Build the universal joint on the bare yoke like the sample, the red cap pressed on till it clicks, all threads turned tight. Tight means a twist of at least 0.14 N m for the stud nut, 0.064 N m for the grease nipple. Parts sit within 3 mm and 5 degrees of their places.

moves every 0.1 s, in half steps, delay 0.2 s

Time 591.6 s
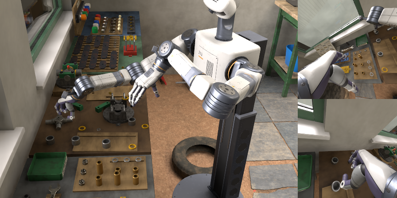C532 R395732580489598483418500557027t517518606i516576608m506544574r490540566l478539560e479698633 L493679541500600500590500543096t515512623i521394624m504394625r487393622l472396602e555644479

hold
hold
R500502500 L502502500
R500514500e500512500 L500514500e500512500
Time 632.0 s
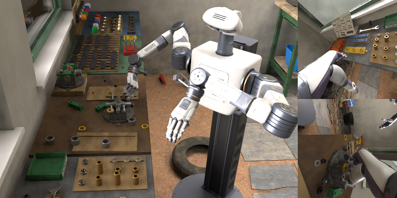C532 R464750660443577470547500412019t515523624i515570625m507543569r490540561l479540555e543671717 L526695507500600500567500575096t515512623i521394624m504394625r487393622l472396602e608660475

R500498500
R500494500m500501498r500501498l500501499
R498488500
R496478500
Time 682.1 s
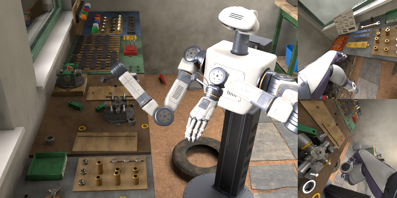C532 R477731643545589501498500600021t515523624i514572625m507545563r490543556l478542551e515733584 L544695507500600500566500575096t515512623i521394624m504394625r487393622l472396602e626659476

R488584499502498476500
R486554499501498484500
R486524499
R488506499500500498500
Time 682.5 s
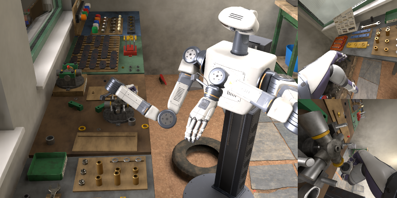C532 R477750644562578503496500600021t516523624i514572625m507545563r490543556l478542551e520740589 L544695507500600500566500575096t515512623i521394624m504394625r487393622l472396602e626660476

hold
hold
hold
hold
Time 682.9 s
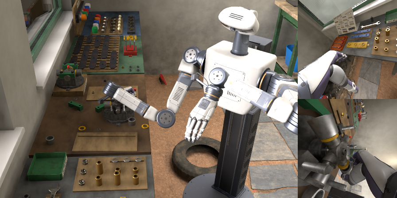C532 R476752644564577503496500600021t516523624i514572625m507545563r490543556l478542551e519740590 L544695507500600500566500575096t515512623i521394624m504394625r487393622l472396602e626660476

hold
Rt502540483i508458481
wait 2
R498500500500498498500
R496502498500496496500
R498502498500498496500
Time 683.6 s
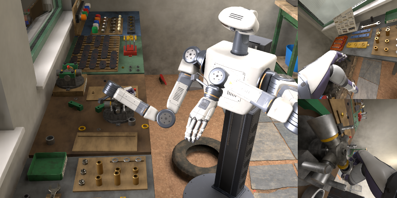C532 R476752644564577503495500600021t514523624i515572625m507545563r490543556l478542551e519740590 L544695507500600500566500575096t515512623i521394624m504394625r487393622l472396602e626660476

hold
R500498500
hold
hold
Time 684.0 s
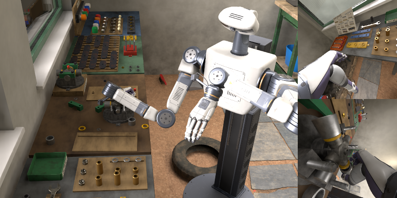C532 R475752644566575504494500600021t514523624i515572625m507545563r490543556l478542551e519740591 L544695507500600500566500575096t515512623i521394624m504394625r487393622l472396602e626660476

hold
R498498502500502500500
R496498502500504502500
R494500502500504502500
R494500500
hold
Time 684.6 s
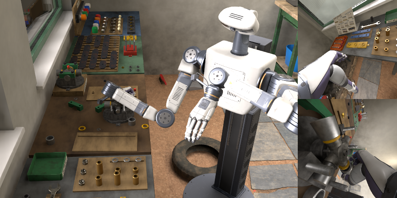C532 R475752644565576503496500600021t514523624i515572625m507545563r490543556l478542551e518739591 L544695507500600500566500575096t515512623i521394624m504394625r487393622l472396602e626660476

hold
hold
R492498501
R484498501500500498500t505540483e486488497
R480500498e481482492
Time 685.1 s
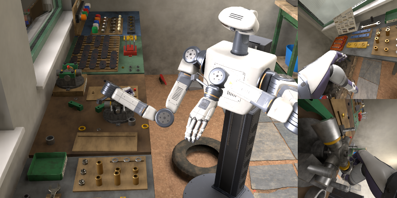C532 R474752644565576503496500600021t514523624i515572625m507545563r490543556l478542551e517739591 L544695507500600500566500575096t515512623i521394624m504394625r487393622l472396602e626660476

R478500496e481480490
R480500498500502500500e481480490
R484498499e483482491
R490500499e490490495
